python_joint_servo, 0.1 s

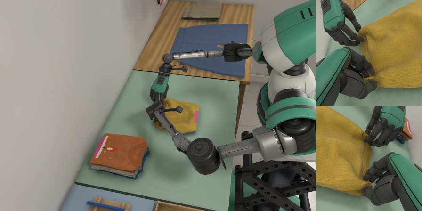R joints 55 44 -47 75 92 -72 -62, 559 -223 36, 1 1 -100, 25 97 1, 14, tips 15 33 124, 21 61 126, 4 65 127, -13 64 123, -29 66 111. L joints 77 17 -84 70 91 -50 -33, 543 -76 34, 0 -1 -100, -20 98 -2, 14, tips 15 -34 124, 22 -63 126, 4 -63 125, -14 -66 123, -29 -65 110. Torso joints 235. Base. Camera 312 877 1067, 18 -71 -68, -98 -19 -6
right.servo_j([0.962, 0.776, -0.815, 1.308, 1.604, -1.255, -1.084])
right.gripper.move(0.014)
right.move_thumb(0.015, 0.033, 0.124)
right.move_index(0.021, 0.061, 0.126)
right.move_middle(0.004, 0.065, 0.127)
right.move_ring(-0.013, 0.064, 0.123)
right.move_little(-0.029, 0.066, 0.111)
left.servo_j([1.346, 0.292, -1.462, 1.225, 1.591, -0.873, -0.583])
left.gripper.move(0.014)
left.move_thumb(0.015, -0.034, 0.124)
left.move_index(0.022, -0.063, 0.126)
left.move_middle(0.004, -0.063, 0.125)
left.move_ring(-0.014, -0.066, 0.123)
left.move_little(-0.029, -0.065, 0.110)
torso.move(0.235)
base.move(0.000, 0.000, 0.000)

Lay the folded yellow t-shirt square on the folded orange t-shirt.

right.servo_j([0.962, 0.768, -0.813, 1.297, 1.611, -1.258, -1.098])
right.gripper.move(0.038)
right.move_thumb(0.015, 0.020, 0.124)
right.move_index(0.021, 0.073, 0.125)
right.move_middle(0.004, 0.072, 0.125)
right.move_ring(-0.012, 0.070, 0.122)
right.move_little(-0.028, 0.073, 0.110)
left.servo_j([1.345, 0.289, -1.462, 1.224, 1.588, -0.868, -0.575])
left.gripper.move(0.039)
left.move_thumb(0.015, -0.020, 0.124)
left.move_index(0.021, -0.074, 0.125)
left.move_middle(0.004, -0.073, 0.125)
left.move_ring(-0.012, -0.071, 0.121)
left.move_little(-0.028, -0.073, 0.110)
